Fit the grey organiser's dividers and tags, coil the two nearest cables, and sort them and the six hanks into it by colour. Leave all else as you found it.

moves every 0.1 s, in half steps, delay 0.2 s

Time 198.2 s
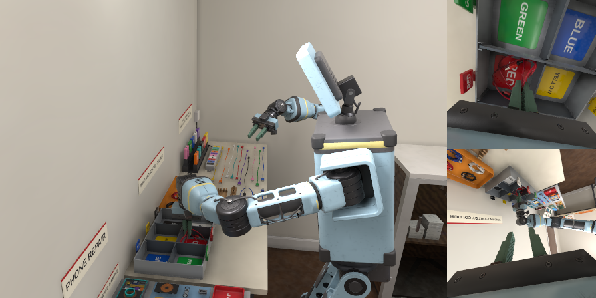C520 R538627632446544428582508443030e638615699 L474704555500600500401500511004e514640490

L503534500
L503534500
L501530501500500500514
L501520501
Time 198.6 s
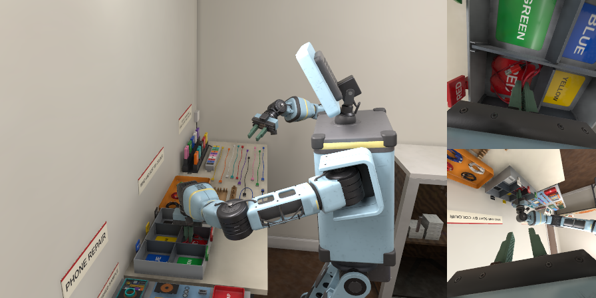C520 R538627632446544429582508443030e638615699 L474711555500600500401500510004e515644491

hold
hold
L500496500
L500480500
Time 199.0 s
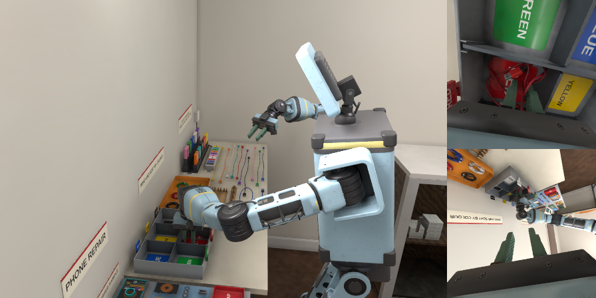C520 R538627632446544428582508443030e638615699 L474713555500600500401500510018e515645491

L500462500
L500454500
L500456500
L500452500
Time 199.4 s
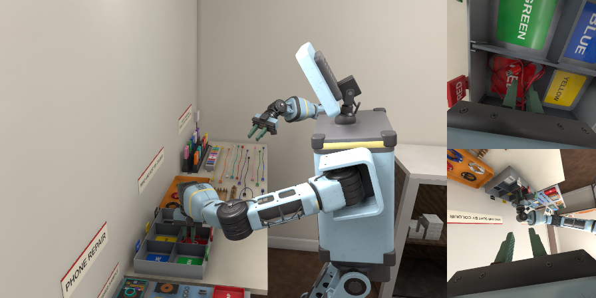C520 R538627632446544428582508443030e638615699 L474707555500600500401500511018e515642490

L503450500
L503444500
L507440501
L507436501
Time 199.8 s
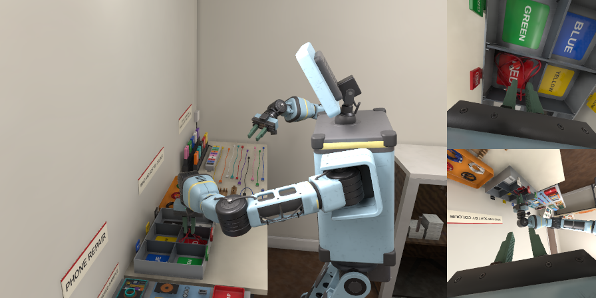C520 R538627632446544428582508443030e638615699 L475696555500600500401500511018e513637488

L507440501
L504462501
hold
hold
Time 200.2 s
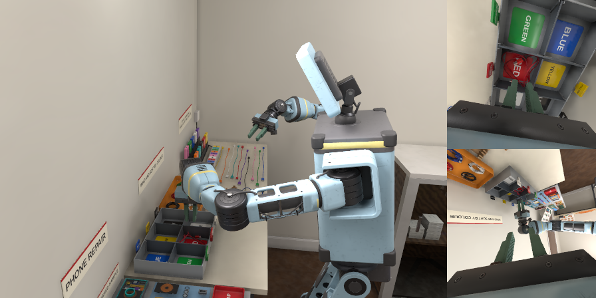C520 R538627632446544428582508443030e638615699 L476684555500600500401500510018e512632487

hold
hold
R500522467494502473503 L532496480496532507503
R499544432489502450504 L562492461495562514505
